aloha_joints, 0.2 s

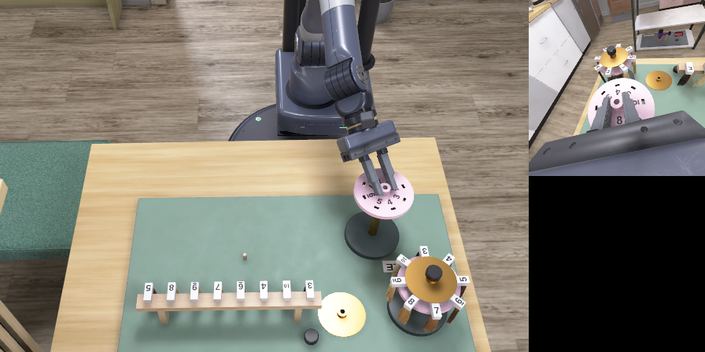R joints -2 18 86 39 31 131, 627 87 202, 74 34 -58, 42 -91 0, 21. Torso joints 268. Base. Camera 1304 -160 1144, -60 1 -80, 1 100 0
[-0.027, 0.308, 1.495, 0.679, 0.534, 2.288, 0.19, 0.268, 0.000, 0.000, 0.000]

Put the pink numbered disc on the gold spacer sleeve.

[-0.027, 0.310, 1.497, 0.684, 0.531, 2.282, 0.14, 0.268, 0.000, 0.000, 0.000]
